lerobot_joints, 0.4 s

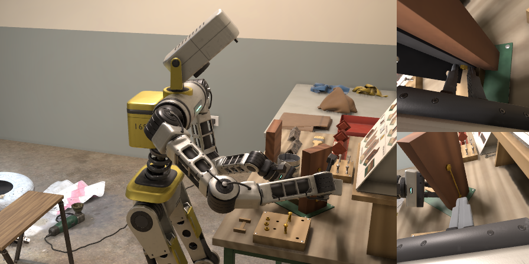R joints 57 35 -54 70 116 -68 108, 547 -89 963, 5 88 -47, 100 -5 0, 0. L joints 8 0 -40 107 -35 -71 -18, 487 41 874, 85 6 -53, -43 -50 -75, 19. Torso joints 426. Base. Camera 477 -1584 1667, -21 92 -33, 97 22 0
{"right_j1.pos": 56.8, "right_j2.pos": 34.7, "right_j3.pos": -53.6, "right_j4.pos": 69.5, "right_j5.pos": 116.4, "right_j6.pos": -67.8, "right_j7.pos": 107.8, "right_grip.pos": 0, "left_j1.pos": 8.0, "left_j2.pos": -0.4, "left_j3.pos": -39.7, "left_j4.pos": 107.4, "left_j5.pos": -34.6, "left_j6.pos": -70.8, "left_j7.pos": -18.1, "left_grip.pos": 17, "t1.pos": 426.5, "forward.pos": 0.0, "left.pos": 0.0, "turn_left.pos": 0.0}

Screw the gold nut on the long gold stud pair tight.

{"right_j1.pos": 56.8, "right_j2.pos": 34.7, "right_j3.pos": -53.6, "right_j4.pos": 69.5, "right_j5.pos": 116.4, "right_j6.pos": -67.8, "right_j7.pos": 107.8, "right_grip.pos": 0, "left_j1.pos": 7.6, "left_j2.pos": 0.3, "left_j3.pos": -40.2, "left_j4.pos": 107.7, "left_j5.pos": -35.3, "left_j6.pos": -70.2, "left_j7.pos": -18.1, "left_grip.pos": 25, "t1.pos": 426.4, "forward.pos": 0.0, "left.pos": 0.0, "turn_left.pos": 0.0}
